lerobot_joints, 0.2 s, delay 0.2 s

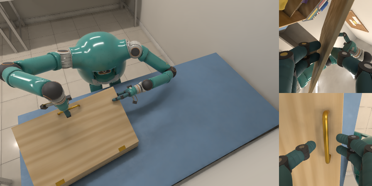R joints 144 74 -92 93 -53 111 39, 447 -240 287, -24 -6 -97, -95 -21 24, 35, tips 0 -26 145, 12 26 146, -12 27 146. L joints 50 61 -22 135 101 -23 -167, 413 9 219, 21 -98 1, 64 14 75, 17, tips 0 18 145, 12 -16 147, -12 -17 147. Torso joints 384. Base. Camera 938 -46 1030, -53 22 -82, 31 95 5
{"right_j1.pos": 144.0, "right_j2.pos": 74.5, "right_j3.pos": -91.8, "right_j4.pos": 92.5, "right_j5.pos": -53.2, "right_j6.pos": 111.2, "right_j7.pos": 38.8, "right_grip.pos": 28, "right_thumb_x.pos": 0.0, "right_thumb_y.pos": -25.8, "right_thumb_z.pos": 145.1, "right_index_x.pos": 11.5, "right_index_y.pos": 26.4, "right_index_z.pos": 146.3, "right_middle_x.pos": -11.5, "right_middle_y.pos": 26.7, "right_middle_z.pos": 146.2, "left_j1.pos": 49.7, "left_j2.pos": 60.8, "left_j3.pos": -21.9, "left_j4.pos": 134.8, "left_j5.pos": 101.1, "left_j6.pos": -23.0, "left_j7.pos": -166.5, "left_grip.pos": 14, "left_thumb_x.pos": 0.0, "left_thumb_y.pos": 17.7, "left_thumb_z.pos": 145.2, "left_index_x.pos": 11.5, "left_index_y.pos": -16.2, "left_index_z.pos": 146.6, "left_middle_x.pos": -11.5, "left_middle_y.pos": -16.7, "left_middle_z.pos": 146.8, "t1.pos": 384.1, "forward.pos": 0.0, "left.pos": 0.0, "turn_left.pos": 0.0}

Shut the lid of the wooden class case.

{"right_j1.pos": 142.2, "right_j2.pos": 77.1, "right_j3.pos": -91.9, "right_j4.pos": 98.2, "right_j5.pos": -53.8, "right_j6.pos": 108.2, "right_j7.pos": 40.5, "right_grip.pos": 18, "right_thumb_x.pos": 0.0, "right_thumb_y.pos": -20.4, "right_thumb_z.pos": 144.2, "right_index_x.pos": 11.5, "right_index_y.pos": 21.6, "right_index_z.pos": 145.3, "right_middle_x.pos": -11.5, "right_middle_y.pos": 22.0, "right_middle_z.pos": 145.2, "left_j1.pos": 49.7, "left_j2.pos": 60.8, "left_j3.pos": -21.9, "left_j4.pos": 134.8, "left_j5.pos": 101.1, "left_j6.pos": -23.1, "left_j7.pos": -166.6, "left_grip.pos": 12, "left_thumb_x.pos": 0.0, "left_thumb_y.pos": 17.8, "left_thumb_z.pos": 145.2, "left_index_x.pos": 11.5, "left_index_y.pos": -16.4, "left_index_z.pos": 146.3, "left_middle_x.pos": -11.5, "left_middle_y.pos": -11.8, "left_middle_z.pos": 144.9, "t1.pos": 384.3, "forward.pos": 0.0, "left.pos": -0.2, "turn_left.pos": 0.0}
